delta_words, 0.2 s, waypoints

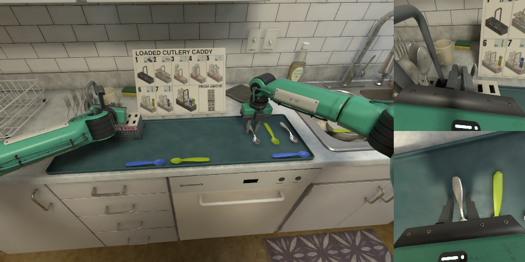R 234 513 593, 0 100 0, 100 0 7, 26. L -327 406 611, -19 29 94, 97 23 13, 9. Base. Head -3 41. Camera 1446, 0 66 75, 100 0 0

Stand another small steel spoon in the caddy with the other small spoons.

R right 0 close 9 L right 0 close 9 B500500500
